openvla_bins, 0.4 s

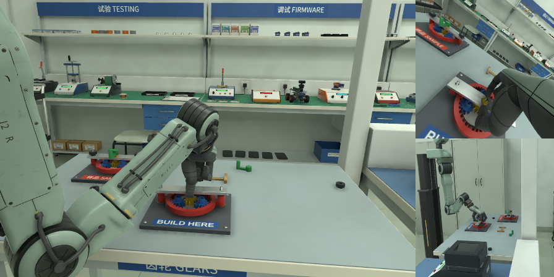R -41 145 786, -6 96 28, 11 -28 96, 13, tips 23 34 129, 24 80 130, 8 54 76, -14 52 67. Base. Camera 415, 2 -96 -29

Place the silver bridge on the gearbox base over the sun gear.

128 132 130 128 128 128 30 127 115 133 126 140 133 128 128 128 128 128 128 128 128 128
